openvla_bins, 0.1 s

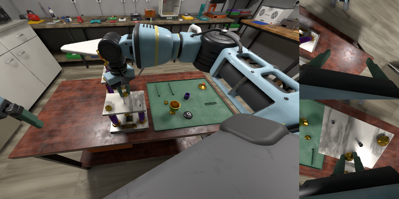R -118 -30 474, 0 65 76, -77 49 -42, 25. L -387 93 281, 0 66 76, -90 33 -29, 110. Base. Head -26 49. Camera 517, 0 -65 -76

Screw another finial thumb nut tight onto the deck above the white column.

128 128 128 128 156 160 42 128 128 128 128 128 128 255 128 128 128 128 128
